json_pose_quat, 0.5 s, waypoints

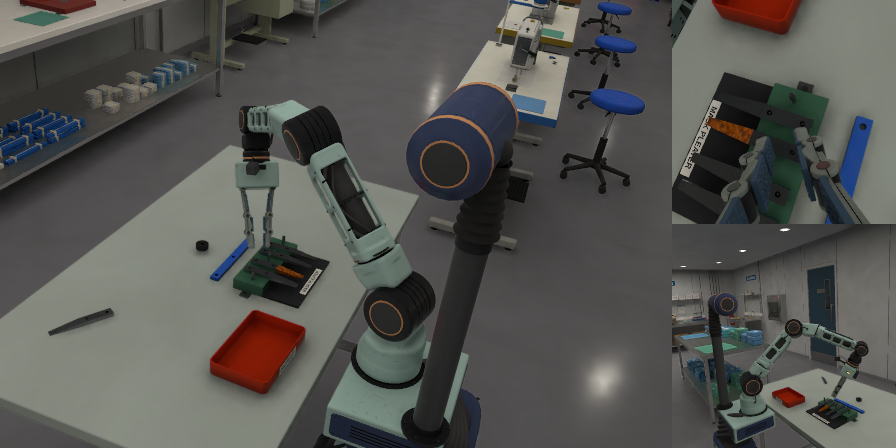R 422 -213 958, -27 39 -88, 83 56 -1, 23. Base. Camera -122 1035 1828, 24 -83 -51, -93 -34 12
{"arm": {"position": [0.422, -0.213, 0.958], "rotation": [0.218, -0.456, -0.856, -0.110], "gripper": 0.023}, "base": [0.000, 0.000, 0.000]}

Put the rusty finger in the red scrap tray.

{"arm": {"position": [0.406, -0.209, 0.957], "rotation": [0.173, -0.705, -0.665, -0.174]}}
